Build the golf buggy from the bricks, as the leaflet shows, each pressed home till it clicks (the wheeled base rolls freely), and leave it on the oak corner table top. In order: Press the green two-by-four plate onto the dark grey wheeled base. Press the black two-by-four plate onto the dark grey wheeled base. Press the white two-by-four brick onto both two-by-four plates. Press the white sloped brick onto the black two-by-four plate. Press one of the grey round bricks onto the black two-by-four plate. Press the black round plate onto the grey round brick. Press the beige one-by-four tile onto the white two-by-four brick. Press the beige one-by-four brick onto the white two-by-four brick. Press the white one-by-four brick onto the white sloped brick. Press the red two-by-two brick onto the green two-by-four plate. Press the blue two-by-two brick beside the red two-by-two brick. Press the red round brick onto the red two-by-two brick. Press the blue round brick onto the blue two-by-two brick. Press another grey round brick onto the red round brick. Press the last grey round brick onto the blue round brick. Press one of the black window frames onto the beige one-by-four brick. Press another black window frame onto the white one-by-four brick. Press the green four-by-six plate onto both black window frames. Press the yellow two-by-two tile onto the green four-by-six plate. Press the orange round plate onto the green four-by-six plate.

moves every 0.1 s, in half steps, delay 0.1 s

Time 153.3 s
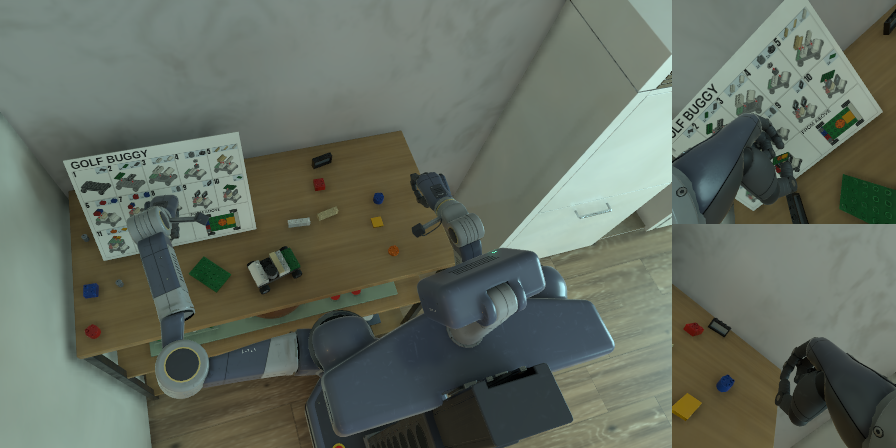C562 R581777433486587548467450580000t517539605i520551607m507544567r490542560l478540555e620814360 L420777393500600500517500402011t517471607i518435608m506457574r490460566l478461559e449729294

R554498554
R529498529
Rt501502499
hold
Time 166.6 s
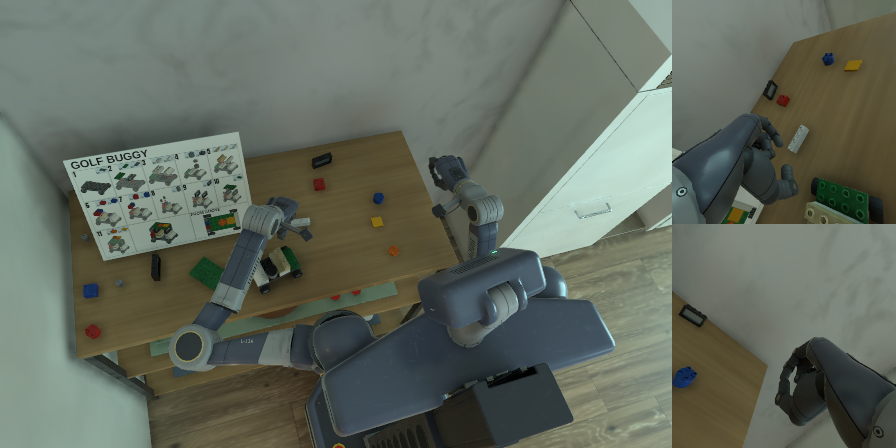C562 R590777443486586548467450580000t517540605i520551608m507544567r490542560l478540555e622813363 L490794405502600499472500404016t517475606i517431608m506456574r490459566l479460559e448758312

L514552552501438504500
L511554534501458502500
L505548517501478502500
L501528504e507512512
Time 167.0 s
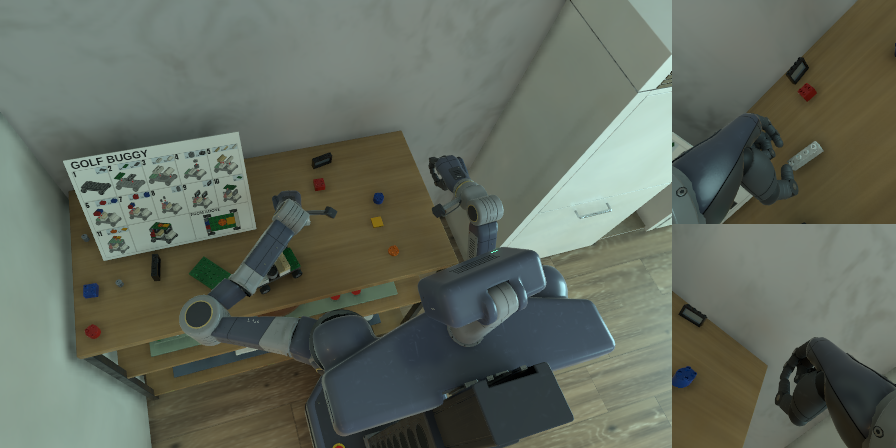C562 R590777443486587548467450580000t517540605i520551608m507544567r490542560l478540555e622813363 L493804416501600500514499401016t517475606i517431608m506456574r490459566l479461560e451760326

Ri500499499 Le499496503
L499500498
hold
hold
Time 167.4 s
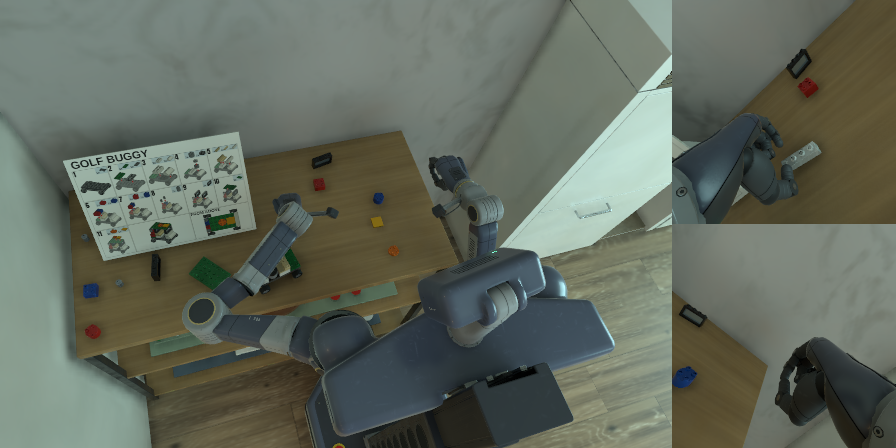C562 R590777443486587548467450580000t517540605i519551608m507544567r490542560l478540555e622813363 L493808417500600500518500402016t517475606i517431608m506456574r490459566l479461560e451761327

hold
L505512496500498500500t501495500i500505500
L507524495
L506524498i500505500
L504516499i501505500
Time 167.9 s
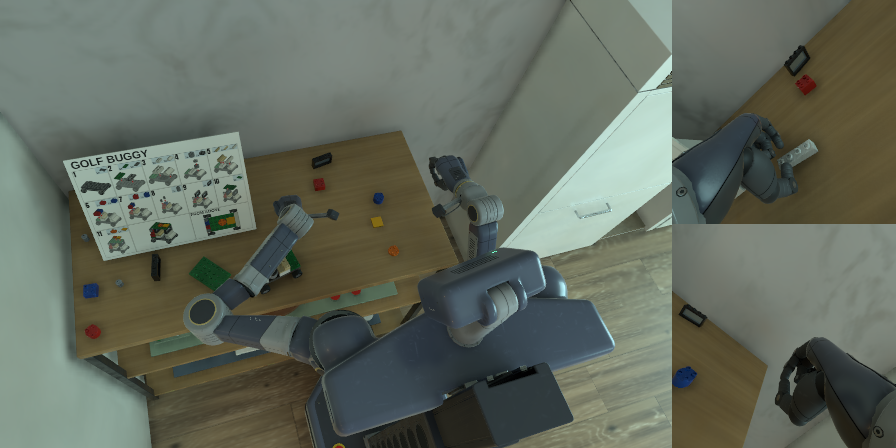C562 R590777443486587548467450580000t517540605i519551608m507544567r490542560l478540555e622813363 L494811417500600500519500402010t518471606i517435608m506456574r490459566l479461560e452764327

L501508497i501505500
L501502497t500499500i501505500
Lt500497500i501505500
Lt500496500i500505500
